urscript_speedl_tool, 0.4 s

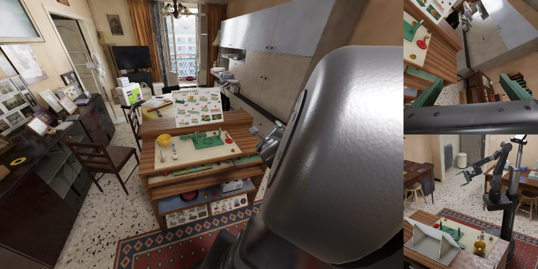R 297 345 506, 32 25 91, 49 -87 6, 110. Base. Camera 687, 0 57 82, 100 0 0

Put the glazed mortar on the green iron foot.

speedl(in_tool([-0.016, -0.014, 0.011, -0.01, -0.65, 1.32]), a=5)
rq_move(0)
set_base([0.000, 0.000, 0.000])
